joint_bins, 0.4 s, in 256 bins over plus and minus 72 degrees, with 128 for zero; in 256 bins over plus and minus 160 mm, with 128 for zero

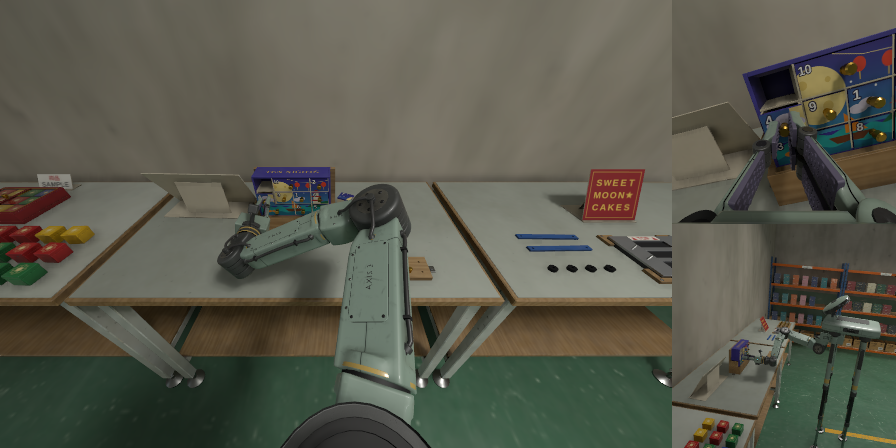R joints 5 104 -114 110 5 -90 -47, 797 370 148, 98 19 1, 19 -94 -27, 11. Torso joints 618. Base. Head 11 39. Camera 240 17 559, 76 15 -63, 20 -98 0

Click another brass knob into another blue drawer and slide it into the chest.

128 127 128 123 127 132 127 0 128 128 128 128 128 128
